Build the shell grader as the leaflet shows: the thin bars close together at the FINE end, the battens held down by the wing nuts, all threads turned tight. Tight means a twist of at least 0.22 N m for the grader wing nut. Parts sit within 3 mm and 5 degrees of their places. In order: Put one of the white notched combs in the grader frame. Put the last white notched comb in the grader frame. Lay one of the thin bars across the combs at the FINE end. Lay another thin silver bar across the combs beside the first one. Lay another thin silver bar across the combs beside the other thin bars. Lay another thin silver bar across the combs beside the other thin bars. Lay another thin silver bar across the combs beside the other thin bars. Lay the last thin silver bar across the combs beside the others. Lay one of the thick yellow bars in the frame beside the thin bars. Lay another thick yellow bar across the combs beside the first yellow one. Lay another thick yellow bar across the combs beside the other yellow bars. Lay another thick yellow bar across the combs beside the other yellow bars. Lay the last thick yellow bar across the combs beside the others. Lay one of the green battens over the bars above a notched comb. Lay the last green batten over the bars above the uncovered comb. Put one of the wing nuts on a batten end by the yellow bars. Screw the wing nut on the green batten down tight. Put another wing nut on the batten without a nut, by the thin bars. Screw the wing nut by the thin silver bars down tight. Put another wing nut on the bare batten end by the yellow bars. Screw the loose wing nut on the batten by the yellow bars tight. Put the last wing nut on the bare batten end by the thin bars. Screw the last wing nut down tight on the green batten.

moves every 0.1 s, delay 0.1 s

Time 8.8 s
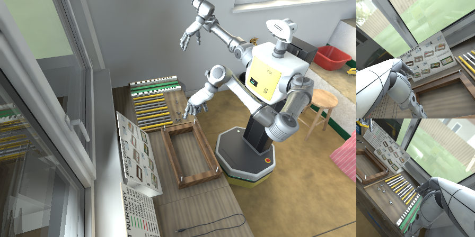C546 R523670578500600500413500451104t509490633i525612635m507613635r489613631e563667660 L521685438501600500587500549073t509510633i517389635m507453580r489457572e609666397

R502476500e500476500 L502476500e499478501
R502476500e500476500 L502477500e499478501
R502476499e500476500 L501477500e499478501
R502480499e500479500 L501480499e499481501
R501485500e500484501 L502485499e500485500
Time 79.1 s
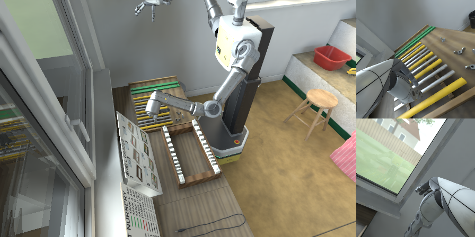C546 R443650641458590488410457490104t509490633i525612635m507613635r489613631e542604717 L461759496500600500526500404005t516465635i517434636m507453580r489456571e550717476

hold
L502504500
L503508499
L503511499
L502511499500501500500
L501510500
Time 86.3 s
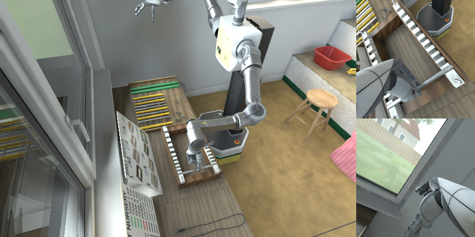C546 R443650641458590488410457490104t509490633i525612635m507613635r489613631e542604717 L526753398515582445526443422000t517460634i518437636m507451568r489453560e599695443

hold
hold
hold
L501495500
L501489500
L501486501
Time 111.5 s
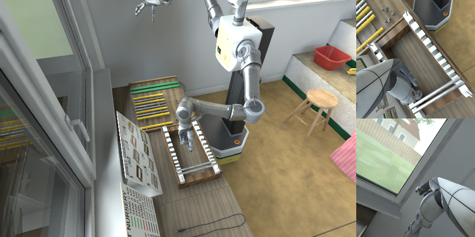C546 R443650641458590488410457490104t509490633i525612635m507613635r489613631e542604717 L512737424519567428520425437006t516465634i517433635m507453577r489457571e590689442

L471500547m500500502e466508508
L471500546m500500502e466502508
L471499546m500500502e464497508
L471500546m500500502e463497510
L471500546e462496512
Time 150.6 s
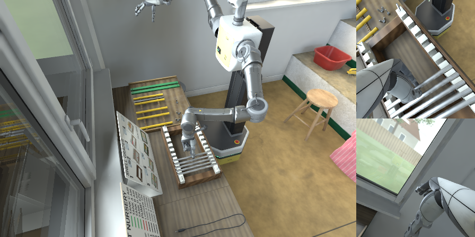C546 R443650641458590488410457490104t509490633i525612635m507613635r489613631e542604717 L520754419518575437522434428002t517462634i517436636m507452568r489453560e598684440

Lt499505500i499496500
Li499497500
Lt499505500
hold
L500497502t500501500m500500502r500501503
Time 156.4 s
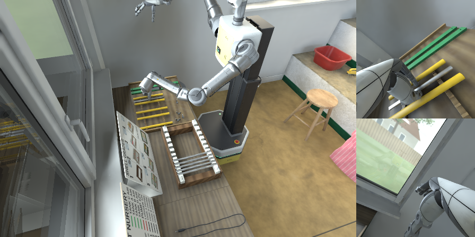C546 R443650642458590488410457490104t509490633i525612635m507613635r489613631e542604717 L446765554500600500526500403004t516464634i517435635m507453580r489457571e531713499

Li500498500
hold
Lt500501501i500500501
Lt500498501i500502501
Lt500497501i500503501
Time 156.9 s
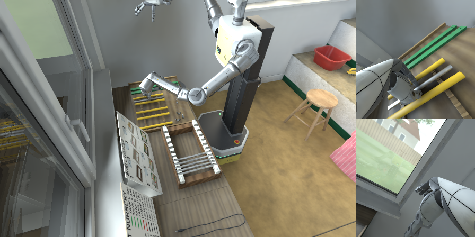C546 R443650642458590488410457490104t509490633i525612635m507613635r489613631e542604717 L446765554500600500526500403002t516463634i517436636m507453580r489457571e531713499

Lt500501500i500504500
Lt500496498i501505498
Lt501492497i502509496m500500497r500499498
Lt501488496i502511495r500500497
Lt501489497m500500496r500500497
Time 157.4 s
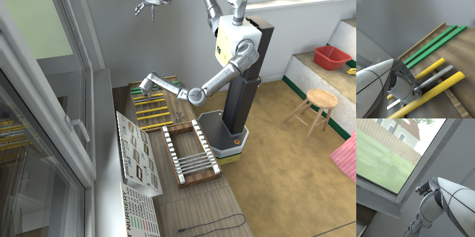C546 R443650642458590488410457490104t509490633i525612635m507613635r489613631e542604717 L446766554500600500526500403000t517462634i518439635m507453577r489456569e531713499

Lt501489497i501510497m500500497r500500497
Lt501489497m500500497r500500497
Lt501489497m500500497r500500497
L501498500t501490497m500500497r500499497
L501493500t501490497m500500497r500499497
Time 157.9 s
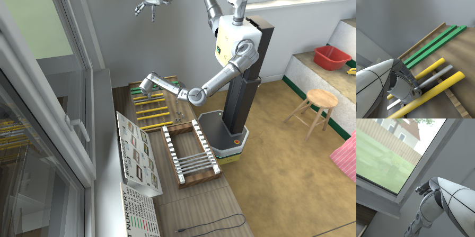C546 R443650642458590488410457490104t509490633i525612635m507613635r489613631e542604717 L446766554500600500526500403000t517462634i517438635m507453573r489456564e531713499

L502486499t501490497m500500497r500499497
L504477496t501490497m500500497
L506470493t501490497m500499497r500499498
L509463486t501490497
L514460478499500499500t501490497r500498499
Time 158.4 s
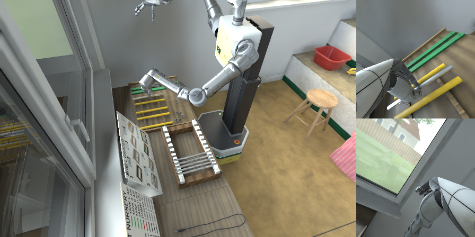C546 R443650642458590488410457490104t509490633i525612635m507613635r489613631e542604717 L447753551499600500526500403000t517462634i517438635m507452568r489455561e532710493

L520468468497500498500t501490497m500499499
L525480459495500498500t501490497
L528490455494500498500t501490497
L529495454494500497500t501490497
L529496453494500497500t501490497
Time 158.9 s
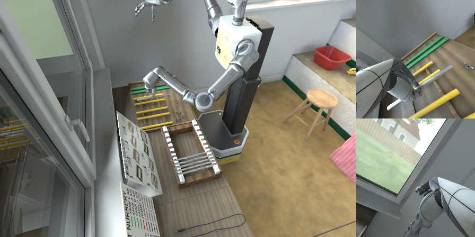C546 R443650641458590488410457490104t509490633i525612635m507613635r489613631e542604717 L459743530501600491526491404001t517462634i517438635m507451568r489453560e541706476

L529496453493500497500t501490497
L529497453493499497500t501490497
L529497453493499497500t501490497
L529497453494500497500t501490497
L529496453494500497500t501490497
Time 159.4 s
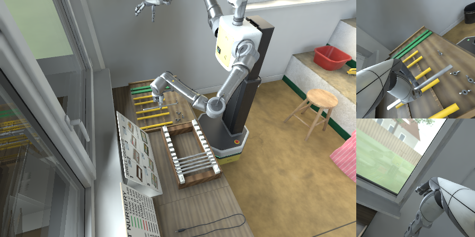C546 R443650642458590488410457490104t509490633i525612635m507613635r489613631e542604717 L473741504505598479526478406001t517462634i517438635m507451568r489453560e555701461

L529496454493500497500t501490497
L529496454493500497500t501490497
L529497454493500497500t501490497
L529497454493500497500t501490497
L529497454493499497500t501490497
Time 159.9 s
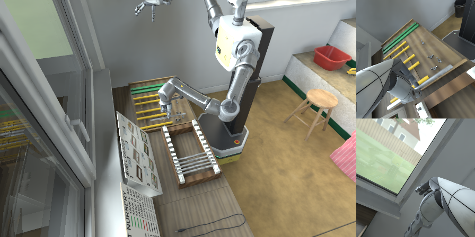C546 R443650641458590488410457490104t509490633i525612635m507613635r489613631e542604717 L488740479509594467525466410001t517462634i517438635m507451568r489453560e570694450

L529496454493499497500t501490497
L529496454493500497500t500490497
L528496454493500497500t500490497
L528496455493499498500t500490497
L528496455493499498500t500490497
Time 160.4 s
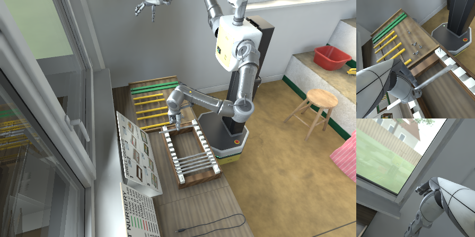C546 R443650641458590488410457490104t509490633i525612635m507613635r489613631e542604717 L502738453512589456525454415001t517462634i517438635m507451568r489453560e585686443

L529496455493500498500t500490497
L528497456493500497500t500490497
L525501460494500498500t500490497
L521508467495500498500t500490497
L516516476t500490497
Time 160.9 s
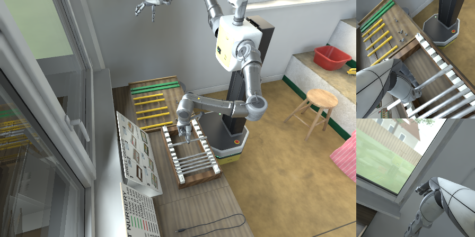C546 R443650641458590488410457490104t509490633i525612635m507613635r489613631e542604717 L515739430515583447523444420001t517462634i517438635m507451568r489453560e596680439

L510522485498500499500t500490497
L506521493t500490497
L503515498t500490497
L501507500t500490497
Lt500490497
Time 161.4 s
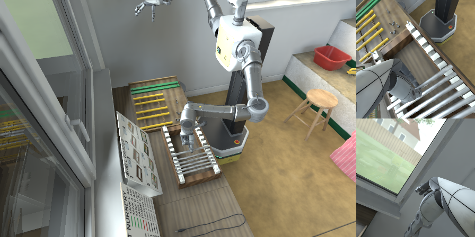C546 R443650641458590488410457490104t509490633i525612635m507613635r489613631e542604717 L517748425516582445523443421001t517462634i517438635m507451568r489453560e597683440

Lt500490497
Lt500490497
Lt500490497
Lt500490497
L501499502t500490497
Lt500490497
L501498502t500490497
Lt500490497
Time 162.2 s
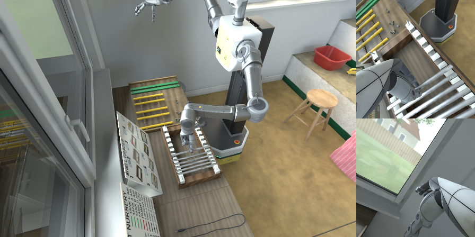C546 R443650641458590488410457490104t509490633i525612635m507613635r489613631e542604717 L518748426516582445523443421001t517462634i517438635m507451568r489453560e598683440

Lt500490497
Lt500490497
L501500501t500490497
L501502501500500498500t500490497
L502504501501500497500t500490497
L501505501t500490497
L501505500500500499500t500490497
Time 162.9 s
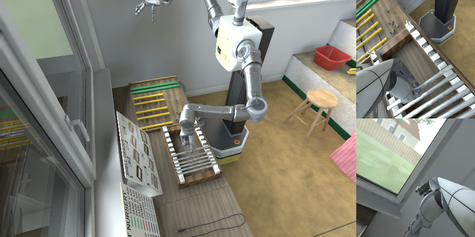C546 R443650641458590488410457490104t509490633i525612635m507613635r489613631e542604717 L518749426518582446521443421001t517462634i517438635m507451568r489453560e596684440

L501505500t500490497
L500503501t500490497
L499501501500500501500t500490497
L499501500499500502500t500490497
L500503501499500503500t500490497
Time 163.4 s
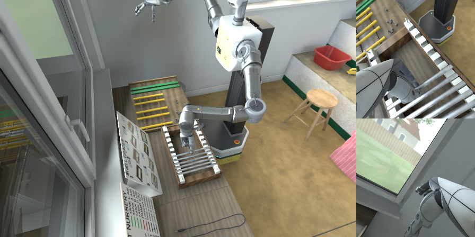C546 R443650641458590488410457490104t509490633i525612635m507613635r489613631e542604717 L518752426519582446521443421001t517462634i517438635m507451568r489453560e596685441

L502503501499500503500t500490497
Lt500490497
Lt500490497
Lt500490497
Lt500490497
Lt500495498i501505498
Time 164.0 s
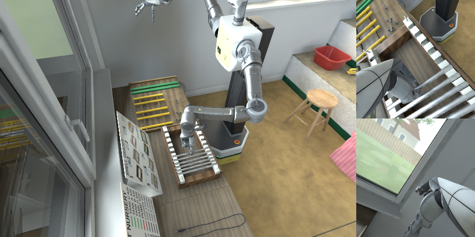C546 R443650641458590488410457490104t509490633i525612635m507613635r489613631e542604717 L517753426516582445523443421001t517462634i517438635m507451568r489453560e597686441

L501499501t500501500i500501500
Li500499500
hold
Lt500501500i500499500
Li500499500
Lt500503500i500497500
hold
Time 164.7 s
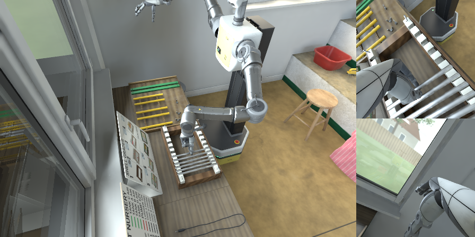C546 R443650641458590488410457490104t509490633i525612635m507613635r489613631e542604717 L518753426516582445523443421005t516464634i517436636m507451568r489453560e597686441

Lt500501500m500500502r500502504
Li499499500m500502507r500501505
L500496502m500501505r500501506
L499491505m499501507r500501506e498495499
L498482508t500502500i500498500m499499504e498490498
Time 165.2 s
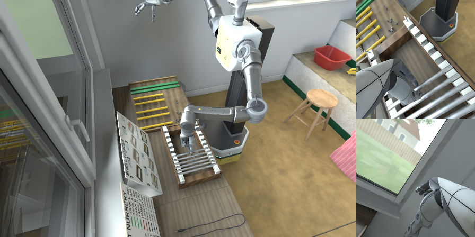C546 R443650641458590488410457490104t509490633i525612635m507613635r489613631e542604717 L517752426516582445523443421006t516465634i517433636m507452573r489455566e597686441

L499472508m499499504r500501504
L495467510m500500502r500501502
L488467516m500500502
L478475525m500500502
L469488535m500500502
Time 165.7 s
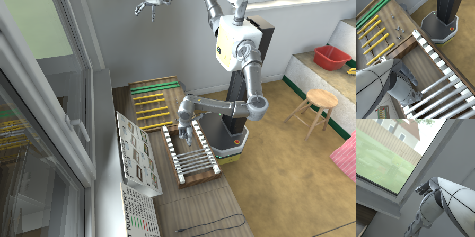C546 R443650641458590488410457490104t509490633i525612635m507613635r489613631e542603717 L512737434515582445523443421009t516467634i517431636m507452579r489456571e593680440

L463498540
L462500541m500501501
L462500542
L463500542
L463500542
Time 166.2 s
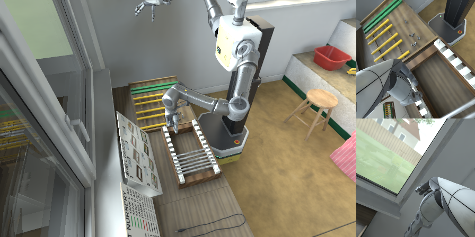C546 R443650641458590488410457490104t509490633i525612635m507613635r489613631e542603717 L494737454516582445523442421009t516467634i517431636m507453580r489456571e576686445

L463500542
L463502541502500501500
L464505539505500503500
L470510534510501504500
L477516526514502505500
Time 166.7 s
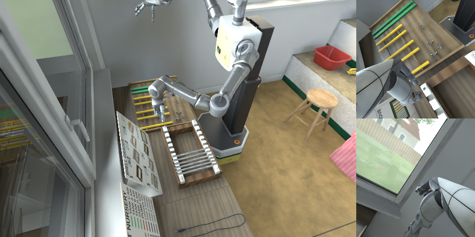C546 R442650642458590488410457490104t509490633i525612635m507613635r489613631e542604717 L473740478515586451524449417009t516467634i517431636m507453580r489456571e552693459

L482520519514502505500
L485524515510501504500
L487526514506501503500
L488527515
L490524513
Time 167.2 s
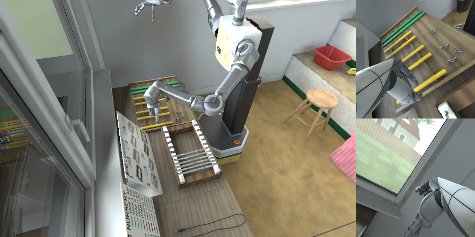C546 R443650641458590488410457490104t509490633i525612635m507613635r489613631e542604717 L465752488510593465524463410009t516467634i517431636m507453580r489456571e548699465

L493518509
L496511505500500501500
hold
hold
hold
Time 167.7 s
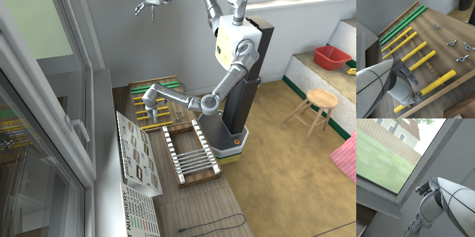C546 R443650641458590488410457490104t509490633i525612635m507613635r489613631e542604717 L462759491509593465524464410009t516467634i517431636m507453580r489456571e545703470

hold
hold
L502499499
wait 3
L502504498
L503508496
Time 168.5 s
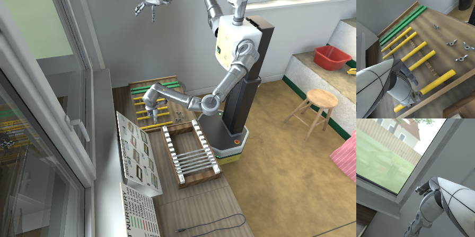C546 R443650642458590488410457490104t509490633i525612635m507613635r489613631e542604717 L462759491509593465524464410009t516467634i517431636m507453580r489456571e546703469

L503511495
L503511495
L503510496
L502508497
L501504498
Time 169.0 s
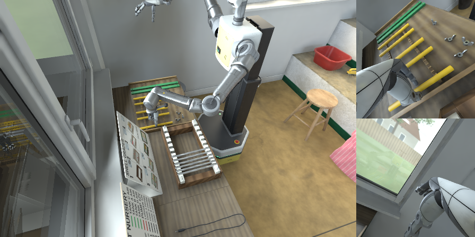C546 R443650641458590488410457490104t509490633i525612635m507613635r489613631e542604717 L463765489509593465524464410009t516467634i517431636m507453580r489456571e547705470

L502502499
hold
Li500503500
Lt501496501i501506500
Li501506500
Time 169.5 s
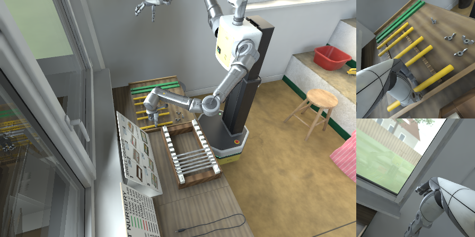C546 R443650642458590488410457490104t509490633i525612635m507613635r489613631e542604717 L463765489509593465524464410009t516468634i517432636m507453580r489456571e547705470

Lt501495500i501506500
Lt501492499i499502499
Lt501492499
Lt502491499i500501499
Lt502490499
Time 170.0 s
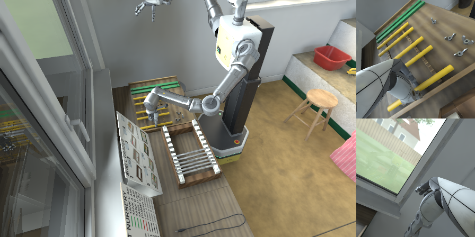C546 R443650642458590488410457490104t509490633i525612635m507613635r489613631e542604717 L463764489509593464524463410005t516466636i517436636m507453580r489456571e547705470

Lt502490499
Lt501492499
L501504499t502489497i501506499m500500499
Lt502485495i502510497m500500497r500500497
Lt502482494i502513496m500500496
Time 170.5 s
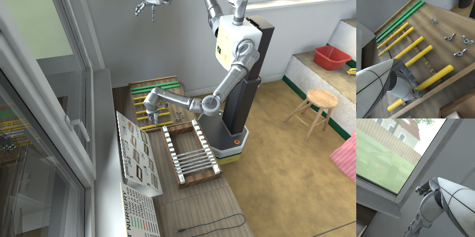C546 R443650642458590488410457490104t509490633i525612635m507613635r489613631e542604717 L463764489509593464524463410004t516465636i517436636m507453580r489457571e546705470

Lt502482494r500500497
L502504499t502482494i501511496m500500497r500500497
Lt502482494i501510496m500500497r500500497
Lt502482495m500500497r500500497
Lt502486497i501507498
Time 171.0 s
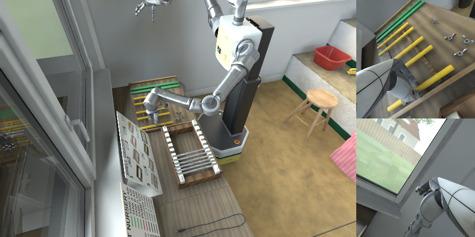C546 R443650642458590488410457490104t509490633i525612635m507613635r489613631e542604717 L463764489509593464524463410003t516465636i517438635m507453575r489456565e546705470

Lt500495499i500502499m500500501r500500501
Lt500501500i500500501m500500502
Li500499500
Lt500501500
Lt500501500i500500499
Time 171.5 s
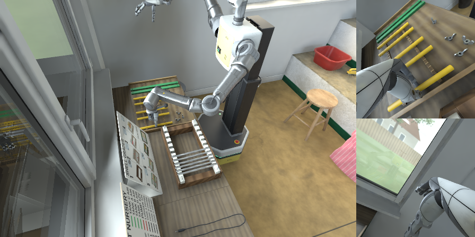C546 R443650642458590488410457490104t509490633i525612635m507613635r489613631e542604717 L463764489509593464524463410005t516466636i517436636m507453575r489456566e546705470

Lt500503500i500497500
Lt499506499i499494500m500500501r500500502
Lt499505499m500500502r500500504
Lt499503499i499498500m500500502r500500504
L502501499t500500499m500500502r500500503
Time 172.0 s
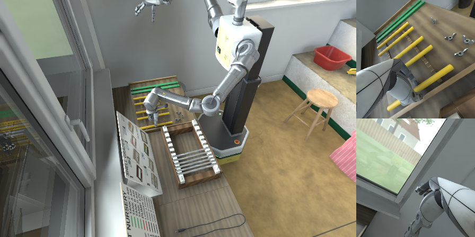C546 R443650642458590488410457490104t509490633i525612635m507613635r489613631e542604717 L463765489509593465524463410012t515470634i516431635m507453577r489457569e547705470

L502498500t500499499m500500502
L501494502t500498499
L500488504t500498500m500500502
L500484505
L500486504t500499501
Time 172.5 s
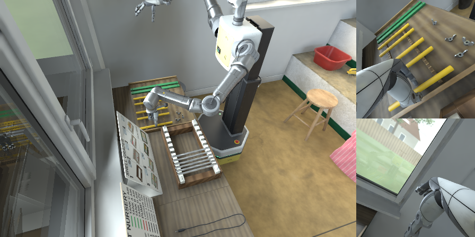C546 R443650641458590488410457490104t509490633i525612635m507613635r489613631e542604717 L463762490509593465524464410010t516468634i516432635m507453580r489457571e546704469

L500490503
L500494502
hold
hold
hold
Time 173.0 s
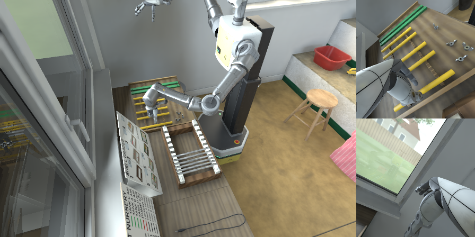C546 R443650641458590488410457490104t509490633i525612635m507613635r489613631e542604717 L462758491509593465524464410009t516468634i516432635m507453580r489457571e546703469

L502500500
L502501499
hold
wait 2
L501503499
L502508498
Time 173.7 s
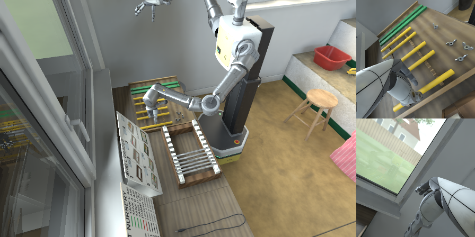C546 R443650642458590488410457490104t509490633i525612635m507613635r489613631e542604717 L462759491509593465524464410009t516468634i516432635m507453580r489457571e546703469

L502511497
L502510496
L502509496
L503508496
hold
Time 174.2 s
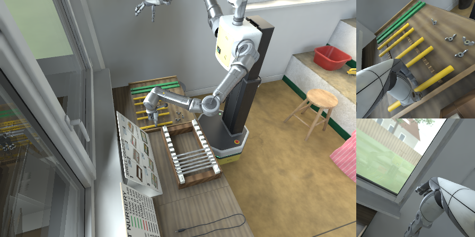C546 R443650641458590488410457490104t509490633i525612635m507613635r489613631e542604717 L463765489509593465524464410009t516467634i516432635m507453580r489457571e547705470

hold
Lt500499500i500502500
L501500499t501496500i501505500
hold
Lt500502500i501505500
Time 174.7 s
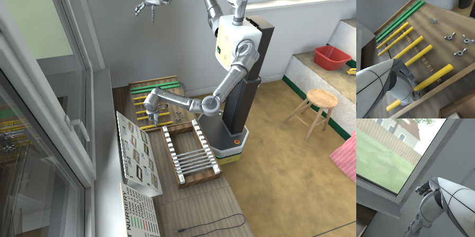C546 R443650642458590488410457490104t509490633i525612635m507613635r489613631e542604717 L463765489509593465524464410005t516464634i517434636m507453580r489457571e547705470

Lt500498499i500502499
Lt501494498i501506498m500500498r500500499
Lt501488497i501509497m500500496r500500497
Lt501488497i501510497
Lt501489497m500500497r500500497
